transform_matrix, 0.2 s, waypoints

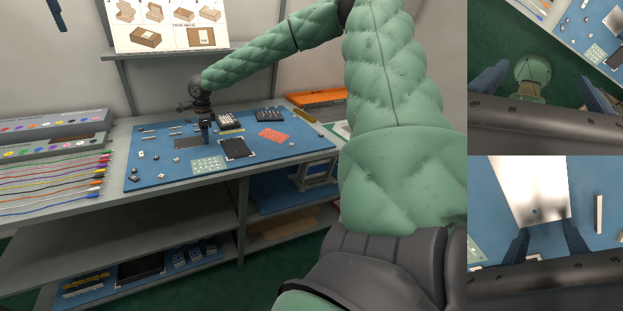R 746 -415 24, 0 0 -100, 92 -40 0, 52. L 640 -27 436, 0 0 -100, 0 -100 0, 110. Base. Camera 128 -59 459, 62 -51 -60, -64 -77 0
right matrix: 0.401 0.916 -0.002 0.746 0.916 -0.401 -0.003 -0.415 -0.003 0.000 -1.000 0.024; gripper: 0.052
left matrix: 1.000 0.001 0.003 0.640 0.001 -1.000 -0.001 -0.027 0.003 0.001 -1.000 0.436; gripper: 0.110
base: 0.000 0.000 0.000

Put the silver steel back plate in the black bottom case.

right matrix: 0.476 0.879 -0.003 0.751 0.879 -0.476 -0.002 -0.390 -0.003 -0.002 -1.000 0.022
left matrix: 1.000 0.001 -0.002 0.640 0.001 -1.000 0.001 -0.027 -0.002 -0.001 -1.000 0.436
base: -0.001 0.000 0.001
